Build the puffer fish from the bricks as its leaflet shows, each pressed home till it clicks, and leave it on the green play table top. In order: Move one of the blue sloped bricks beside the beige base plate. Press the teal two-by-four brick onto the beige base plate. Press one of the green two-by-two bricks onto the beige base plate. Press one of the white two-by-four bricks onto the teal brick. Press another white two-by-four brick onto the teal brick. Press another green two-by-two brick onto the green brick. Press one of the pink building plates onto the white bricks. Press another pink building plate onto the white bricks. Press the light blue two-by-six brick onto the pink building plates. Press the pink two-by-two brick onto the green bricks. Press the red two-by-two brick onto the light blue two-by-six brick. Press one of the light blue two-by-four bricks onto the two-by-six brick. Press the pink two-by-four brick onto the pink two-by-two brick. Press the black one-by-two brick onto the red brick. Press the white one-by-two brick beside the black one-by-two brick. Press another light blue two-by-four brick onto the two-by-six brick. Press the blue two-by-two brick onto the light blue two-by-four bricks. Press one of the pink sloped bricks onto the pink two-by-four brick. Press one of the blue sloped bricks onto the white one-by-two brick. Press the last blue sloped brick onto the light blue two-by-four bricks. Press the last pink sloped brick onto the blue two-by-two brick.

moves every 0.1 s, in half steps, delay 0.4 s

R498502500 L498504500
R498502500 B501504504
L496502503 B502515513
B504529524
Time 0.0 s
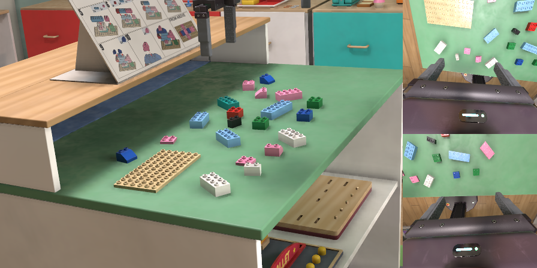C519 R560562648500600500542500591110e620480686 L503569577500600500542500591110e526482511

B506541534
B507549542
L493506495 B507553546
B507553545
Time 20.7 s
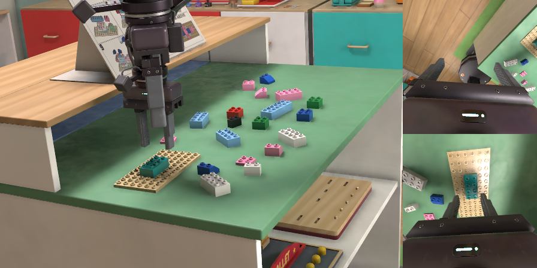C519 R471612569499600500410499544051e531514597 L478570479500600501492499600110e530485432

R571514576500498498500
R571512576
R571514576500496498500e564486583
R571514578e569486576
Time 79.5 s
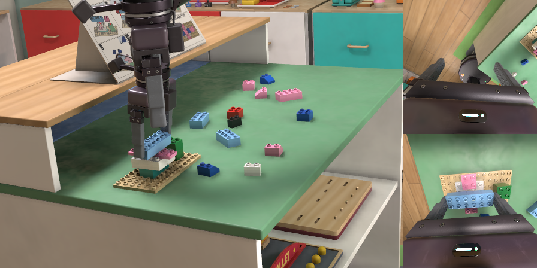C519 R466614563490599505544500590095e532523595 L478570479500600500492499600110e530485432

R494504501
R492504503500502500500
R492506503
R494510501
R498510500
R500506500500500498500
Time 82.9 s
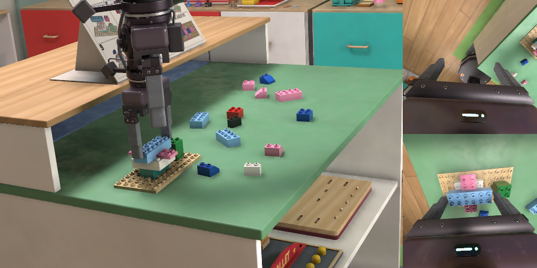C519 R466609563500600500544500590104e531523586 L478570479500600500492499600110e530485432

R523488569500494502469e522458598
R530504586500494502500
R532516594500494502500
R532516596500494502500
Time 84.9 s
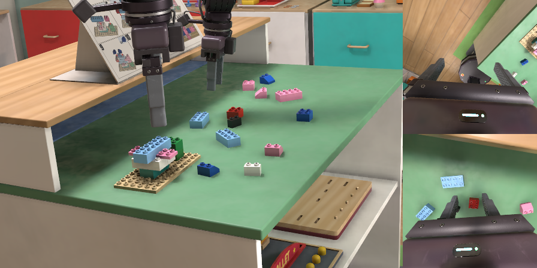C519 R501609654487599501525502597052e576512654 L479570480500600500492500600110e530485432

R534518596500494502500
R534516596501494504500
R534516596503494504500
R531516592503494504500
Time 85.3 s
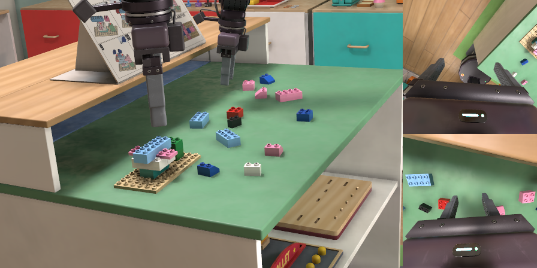C519 R509612675484599502520501598052e583513657 L479570480500600500492500600110e530485432

R528518587503496504500
R524522571502496502500
R517524554502496502500
R509522531
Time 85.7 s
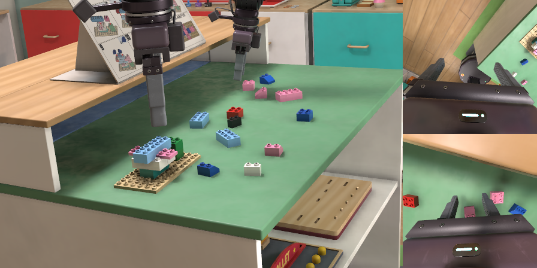C519 R518616699481598502515501599052e584516657 L479570480500600500492500600110e530485432

R504516513
R499510504
hold
hold
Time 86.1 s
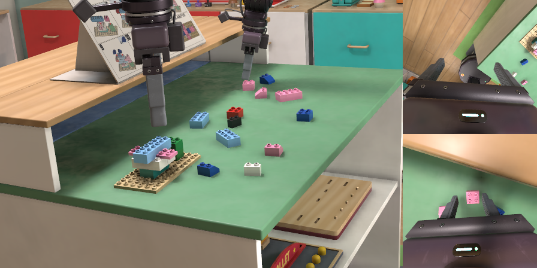C519 R522620709480598502513501599052e580521655 L479570480500600500492500600110e530485432

R496518501500504500500
R496532501500508500500
R496532501
R496522501
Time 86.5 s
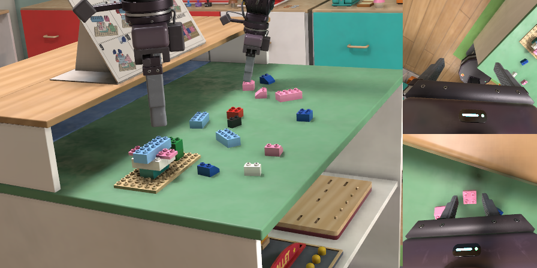C519 R522621709480598502513500599052e580522655 L479570480500600500492500600110e530485432

R496512501
hold
hold
R498504500500500500460
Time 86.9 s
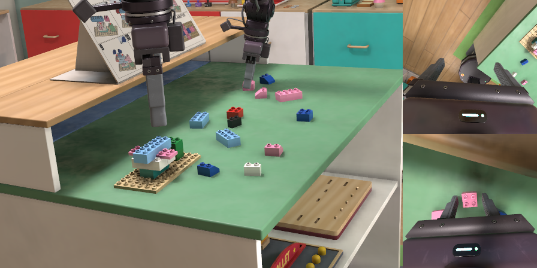C519 R522626709480598503516500599052e578525654 L479570480500600500492500600110e530485432

R498504500500500500460
R498502502500500500460
hold
R496502501502500498460
hold
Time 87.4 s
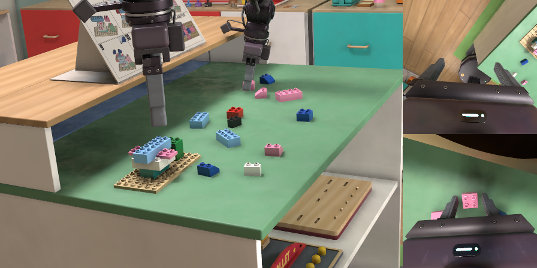C519 R522627709479598503516501599052e578525654 L479570480500600500492500600110e530485432

R496502501500500500500
R496494501
R495484497500498500500
R491474481500494500500
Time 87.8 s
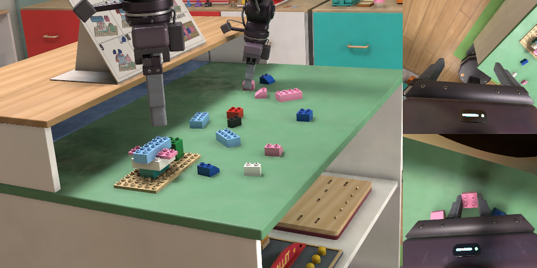C519 R522627709480598504516500599031e578525654 L479570480500600500492500600110e530485432

R484470462500490500500
R474472439500482498500
R469478420500476498500
R463486409500474500500
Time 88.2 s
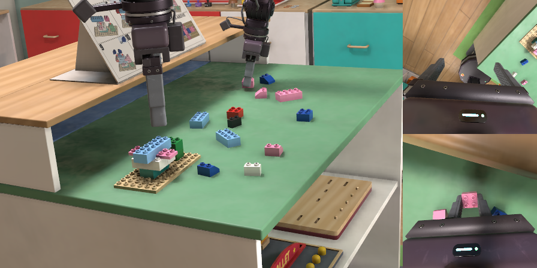C519 R521623707479598503514500599031e581522655 L479570480500600500492500600110e530485432

R462490403498472500500e521482507
R461492399498470500500e512480502
R461492399500470502500
R461492399500472502500
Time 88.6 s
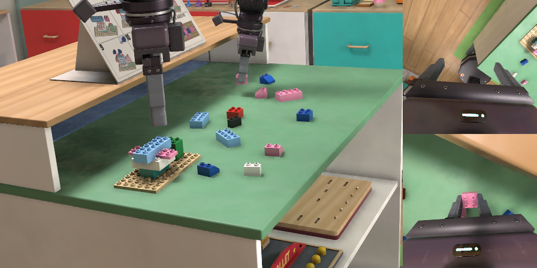C519 R515617690479598500498500600031e586517657 L479570480500600500492500600110e530485432

R461492399500472502500
R459492399498470502500
R461494399498470502500e483488495
R461494399500472502500
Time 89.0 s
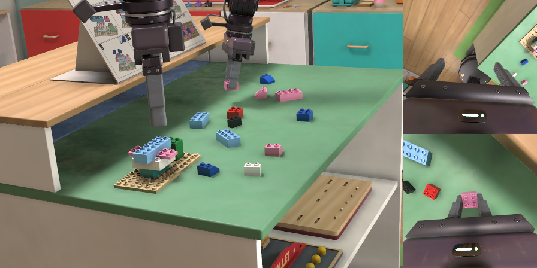C519 R507615668479598495475499597031e585515657 L479570480500600500492500600110e530485432

R461492399500472502500
R462492401499472504500
R461492399499470504500
R461494399501470504500e463490482
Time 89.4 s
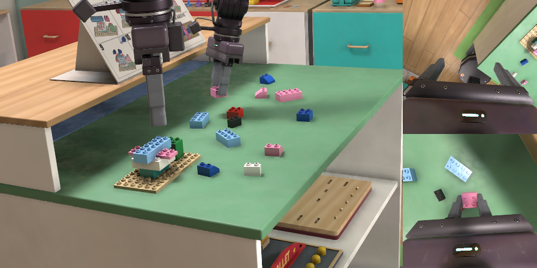C519 R498612642479597490452498587031e578513655 L479570480500600500492500600110e530485432

R461492399501472504500e460488478
R461492399499472504500e459492474
R461492399499472506500e459494470
R462492401501474506500e456494465
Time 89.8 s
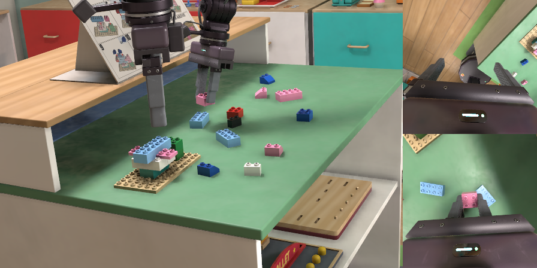C519 R490610622478597485435497576031e568513650 L479570480500600500492500600110e530485432

R462494403501474506500e455496461
R465500410499474506500e462500464
R469510424499478506500e469502469
R477522447501486504500
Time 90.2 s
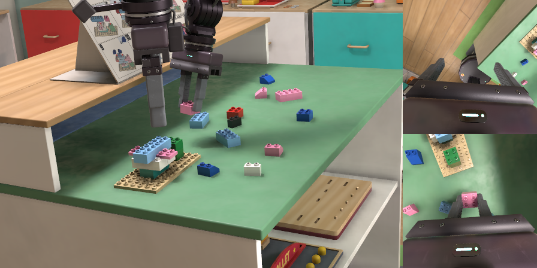C519 R481607597478596481419493558031e557512642 L479570479500600500492500600110e530485432

R487528470500492502500
R492526487
R496522499
R498514502500500500500
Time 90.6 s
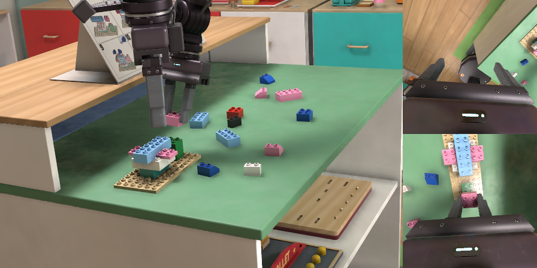C519 R476609583478595478412490547031e548513633 L479570479500600500492500600110e530485432

hold
R498504500
hold
hold
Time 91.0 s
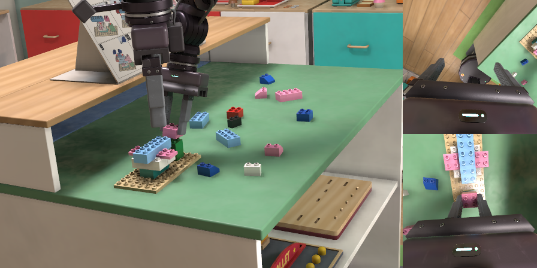C519 R475613581478595477411490545031e547515631 L479570479500600500492500600110e530485432

hold
hold
R498502500
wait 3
R498508502500498500500
R496512503
R496510499
R495506497
R494504499502500498500
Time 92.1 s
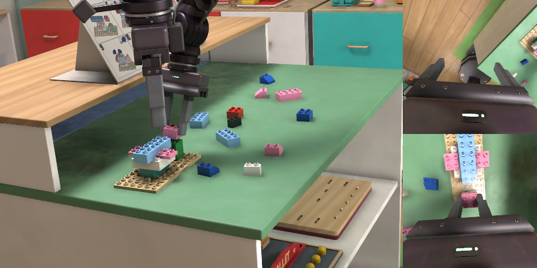C519 R475613581477595477411490545031e547515632 L479570479500600500492500600110e530485432

R492504503501500494500
R494506501503500491500
R496508501504500489500
R496508501504500485500
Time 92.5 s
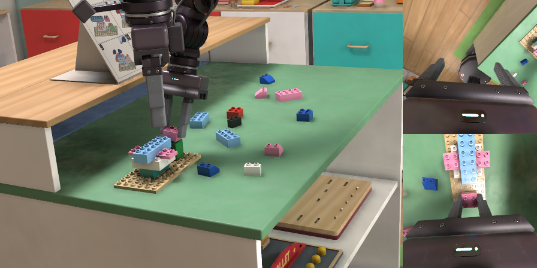C519 R475614580478595477411490545031e546516630 L478570479500600500492500600110e530485432

R498510500506500485500
R498516500504500489500
R498524500
R498524502
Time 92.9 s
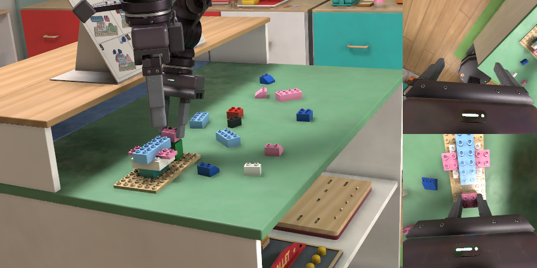C519 R474615580485597479410496544031e542516625 L479570479500600500492500600110e530485432

hold
hold
R498512502500500500510
R498506502500500500509
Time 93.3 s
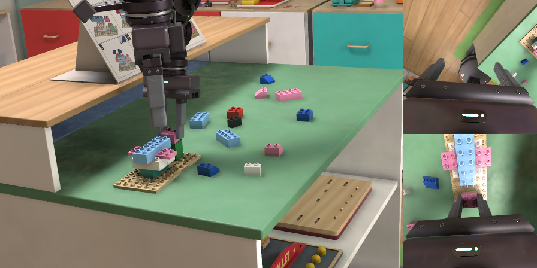C519 R474615580491598481410500544031e540516621 L479570479499600500492499600110e530485432

R498504502
hold
hold
R498500500
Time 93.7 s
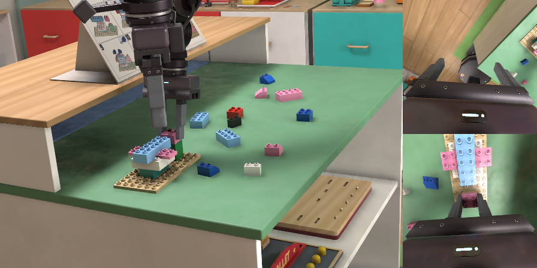C519 R474615580491598481410500544037e540516622 L478570479500600500492500600110e530485432

R498492500
R498482502
R502472512
R508464523500500500512e521468529
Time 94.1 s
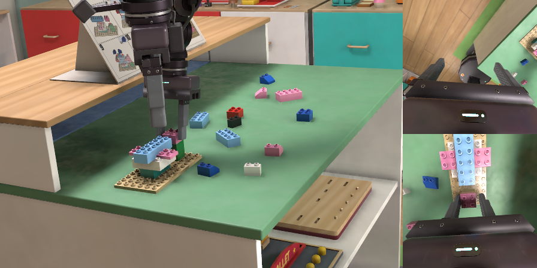C519 R475615580491598481410500544040e540516622 L479570479500600500492500600110e530485432

R519472543e532468545
R530486562e541474554
R539504581e553486564
R545516592
